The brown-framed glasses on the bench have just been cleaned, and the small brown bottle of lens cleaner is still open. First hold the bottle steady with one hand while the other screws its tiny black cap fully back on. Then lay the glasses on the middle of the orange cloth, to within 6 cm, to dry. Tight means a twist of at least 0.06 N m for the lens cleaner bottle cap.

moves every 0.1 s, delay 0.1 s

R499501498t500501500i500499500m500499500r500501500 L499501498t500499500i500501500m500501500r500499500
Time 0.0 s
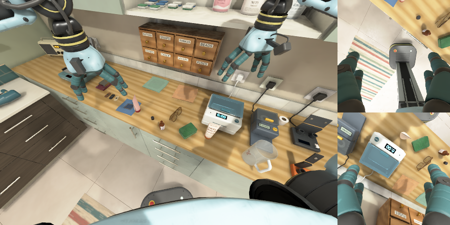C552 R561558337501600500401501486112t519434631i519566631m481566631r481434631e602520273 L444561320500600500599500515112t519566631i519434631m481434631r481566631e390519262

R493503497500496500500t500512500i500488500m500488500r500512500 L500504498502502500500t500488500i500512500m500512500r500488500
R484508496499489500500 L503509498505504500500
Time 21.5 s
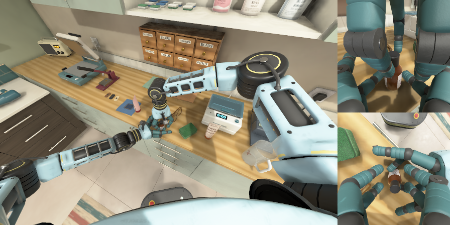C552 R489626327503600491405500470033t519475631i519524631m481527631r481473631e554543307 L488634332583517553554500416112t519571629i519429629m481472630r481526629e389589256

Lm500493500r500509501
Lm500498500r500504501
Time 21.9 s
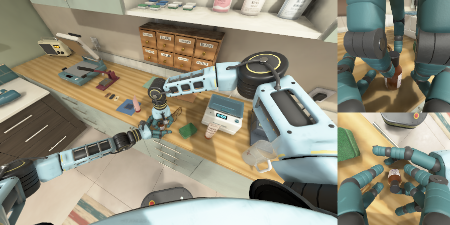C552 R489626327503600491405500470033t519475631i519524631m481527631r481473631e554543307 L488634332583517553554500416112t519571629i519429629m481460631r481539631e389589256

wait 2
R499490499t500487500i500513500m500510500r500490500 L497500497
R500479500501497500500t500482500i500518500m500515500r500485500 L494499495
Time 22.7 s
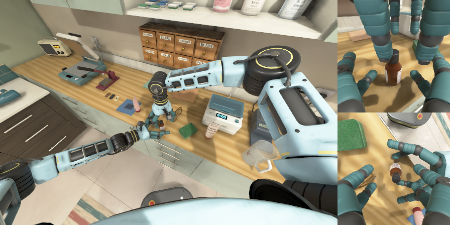C552 R490619330501600496412500453067t519458631i519541631m481541631r481459631e556539307 L485633331583517553554500416112t519571629i519429629m481461631r481539631e387588255

R515493520509448508500 L482495487
R516495521508446510500 L480493486
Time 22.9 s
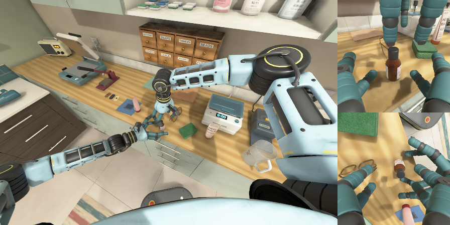C552 R493617333498600501428500431068t519458631i519542631m481542631r481458631e560539306 L482632329583517553554500416112t519571629i519429629m481461631r481539631e385587253

R516496521507446511500e534512495 L479490485
R516497521505446512500 L478489484
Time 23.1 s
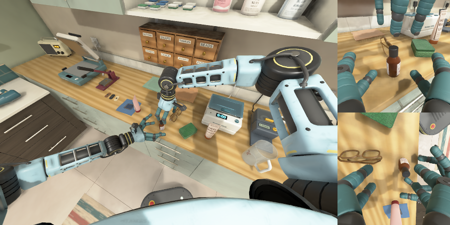C552 R495616337492600504451499413068t519458631i519542631m481542631r481458631e565539306 L479631327583517553554500416112t519571629i519429629m481461631r481539631e383585251

R516497521503446512500 L478487484
R516498522501446513500 L478486485
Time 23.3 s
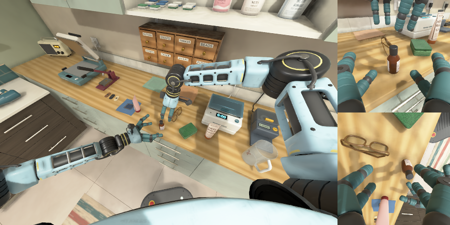C552 R497615340484599503478499402068t519458631i519542631m481542631r481458631e570541305 L476629325583518553554500416112t519571629i519429629m481461631r481539631e380583249

R516498523500446513500 L479486486
R516500523498446513500 L481487487
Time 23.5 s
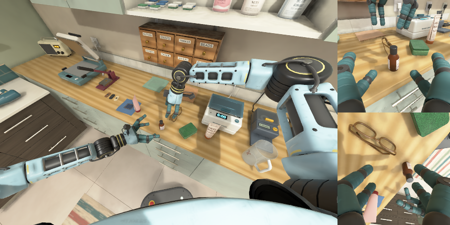C552 R500615344478597497507499400068t519458631i519542631m481542631r481458631e574544304 L472627323583518553554500416112t519571629i519429629m481461631r481539631e378580246

R515502523496446512500 L483489488
R514506522494447512500 L485490489
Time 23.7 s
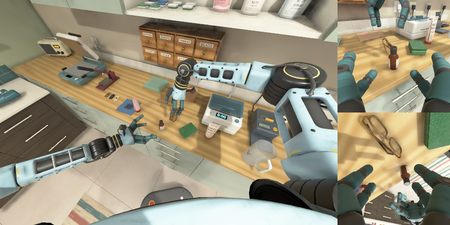C552 R503615348473596489536499407068t519457631i519542631m481542631r481458631e575547304 L469624321583518553554500416112t519571629i519429629m481461631r481539631e375577244

R512515519494452510500 L488492490
R509525513494461508500 L489493492
